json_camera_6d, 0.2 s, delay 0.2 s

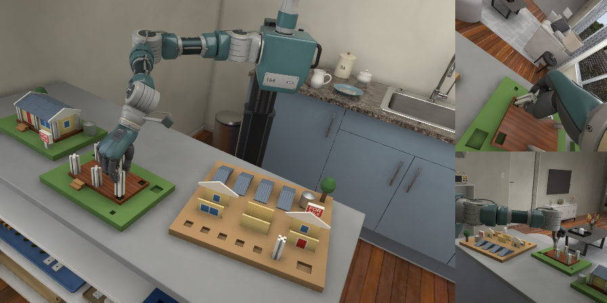R -295 67 885, -15 84 53, -49 40 -78, 7, tips 15 30 124, 16 60 125, 7 44 71, -9 40 63, -22 39 57. Base. Camera 1538, 15 -84 -53
{"arm": {"position": [-0.295, 0.067, 0.885], "rotation": [0.858, 0.378, -0.349, -0.491, 0.397, -0.776], "gripper": 0.007, "thumb": [0.015, 0.030, 0.124], "index": [0.016, 0.060, 0.125], "middle": [0.007, 0.044, 0.071], "ring": [-0.009, 0.040, 0.063], "little": [-0.022, 0.039, 0.057]}, "base": [0.000, 0.000, 0.000]}

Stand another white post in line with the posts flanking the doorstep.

{"arm": {"position": [-0.295, 0.069, 0.886], "rotation": [0.852, 0.388, -0.351, -0.499, 0.398, -0.770], "gripper": 0.003, "thumb": [0.015, 0.033, 0.124], "index": [0.016, 0.058, 0.124], "middle": [0.006, 0.044, 0.071], "ring": [-0.010, 0.040, 0.063], "little": [-0.021, 0.039, 0.057]}, "base": [0.000, 0.000, 0.000]}
